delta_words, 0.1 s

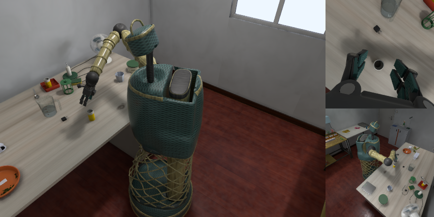R -575 1146 1427, -40 91 10, 26 1 96, 72. Base. Camera 1350, 0 65 76, 100 0 0

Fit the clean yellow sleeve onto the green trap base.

R right 2 down 11 away 1 open 1 B500500500
